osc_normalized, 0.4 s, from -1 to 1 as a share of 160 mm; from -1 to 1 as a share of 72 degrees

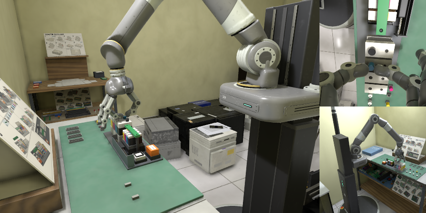R 518 -234 104, -6 -1 -100, 99 14 -6, 8, tips 0 -20 158, 30 95 176, 0 12 160, -30 95 176. Camera 650 627 394, -31 -91 -28, -94 33 -3

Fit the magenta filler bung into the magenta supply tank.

[-0.003, 0.004, 0.076, 0.000, 0.000, 0.000, 0.69, 0.000, -0.020, 0.001, 0.000, 0.142, -0.086, 0.000, 0.050, 0.000, 0.000, 0.133, -0.080]
